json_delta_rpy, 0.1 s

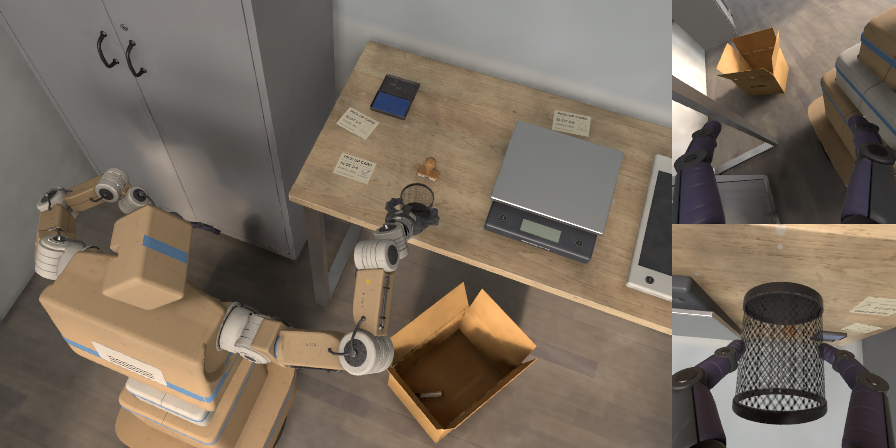R 494 -506 1020, 79 -2 -61, -2 100 -5, 72, tips 0 -47 146, 0 42 146. L 291 62 725, -7 -78 -62, -90 32 -30, 126, tips 0 75 146, 0 -74 147. Camera -321 -661 2439, 43 20 -88, 38 -92 -2

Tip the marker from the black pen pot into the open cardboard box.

{"right": {"position": {"x": 6.6, "y": 12.4, "z": -13.4}, "rotation": {"roll": 0.5, "pitch": -0.5, "yaw": -0.4}, "grip": 0.45}}
